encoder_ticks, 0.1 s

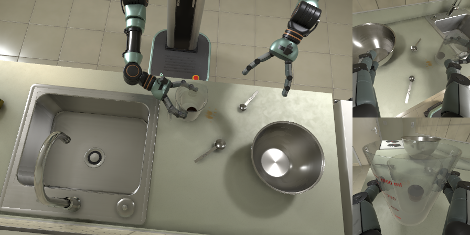R joints 28 -7 55 76 -67 -8, 630 48 263, 31 94 -17, 95 -30 8, 105, tips 0 -62 146, 12 62 147, -12 59 147. L joints 9 44 118 54 -62 86, 588 296 408, 74 -35 -57, -43 -90 0, 126, tips 0 75 145, 12 -74 147, -12 -74 147. Torso joints 828. Camera 1047 2 1284, -32 1 -95, -9 100 4
2367,1967,2674,2912,1285,1954,105,0,-62,146,12,62,147,-12,59,147,2145,2550,3389,2667,1338,3031,126,0,75,145,12,-74,147,-12,-74,147,828

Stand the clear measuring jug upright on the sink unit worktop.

2370,1968,2663,2916,1287,1945,90,0,-22,144,12,31,148,-12,28,147,2145,2551,3389,2667,1338,3031,126,0,75,145,12,-74,147,-12,-74,147,828
